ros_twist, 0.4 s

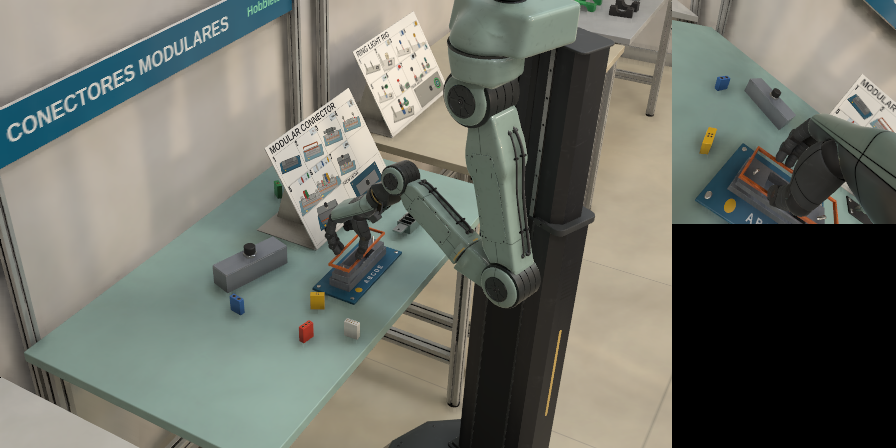R 180 -305 91, 1 -1 -100, 42 -91 1, 37, tips 20 26 148, 30 81 150, 9 85 150, -14 52 68. Base. Camera 1215 1142 1335, -47 -69 -55, -82 57 -1

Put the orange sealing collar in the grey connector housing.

twist: {linear: {x: -0.006, y: 0.002, z: -0.025}, angular: {x: 0.01, y: -0.01, z: -0.01}}
gripper: {position: 0.023}
thumb: {thumb_x: 0.000, thumb_y: 0.000, thumb_z: 0.000}
index: {index_x: 0.000, index_y: 0.000, index_z: 0.000}
middle: {middle_x: 0.000, middle_y: 0.000, middle_z: 0.000}
ring: {ring_x: 0.000, ring_y: 0.000, ring_z: 0.000}
cmd_vel: {linear: {x: 0.000, y: 0.000}, angular: {z: 0.000}}
